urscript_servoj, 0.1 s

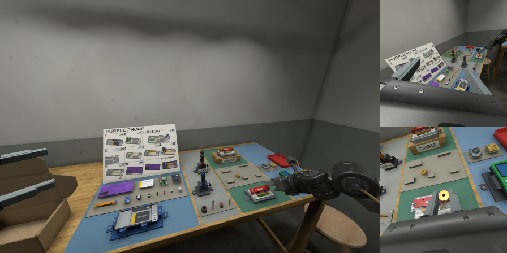R joints -27 69 52 126 -73 -25 -71, 446 -574 71, 76 -11 -64, -14 -99 0, 24. L joints 57 53 -16 120 -53 10 -108, 534 204 310, 46 -88 -7, -84 -41 -36, 110. Torso joints 589. Base. Camera 137 -36 509, 88 -36 -31, -38 -92 0
servoj([-0.4737, 1.2019, 0.9060, 2.2020, -1.2663, -0.4336, -1.2401]) # right
rq_move(199) # right
servoj([0.9924, 0.9246, -0.2761, 2.1009, -0.9236, 0.1731, -1.8829]) # left
rq_move(0) # left
set_torso([0.589])
set_base([0.000, 0.000, 0.0000])

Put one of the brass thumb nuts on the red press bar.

servoj([-0.5169, 1.2010, 0.9100, 2.2030, -1.2236, -0.4418, -1.2546]) # right
rq_move(217) # right
servoj([0.9913, 0.9244, -0.2763, 2.1009, -0.9232, 0.1726, -1.8840]) # left
set_base([0.000, 0.000, 0.0001])
